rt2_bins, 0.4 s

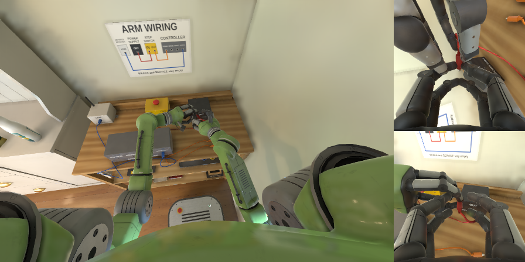R 513 -82 207, 90 25 -35, 27 -96 0, 29, tips 18 -22 147, 18 22 147, -18 22 146, -18 -22 147. L 553 -60 190, 41 -83 -37, -13 35 -93, 5, tips 19 9 145, 18 -11 146, -18 -4 145, -18 4 145. Base. Camera 100 -10 729, 53 -7 -84, -14 -99 0

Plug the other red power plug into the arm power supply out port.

0 128 127 128 128 128 128 198 128 128 128 128 128 128 128 128 128 128 128 128 128 128 128 128 128 128 255 128 128 128 128 128 128 128 128 128 128 128 128 128 128 128
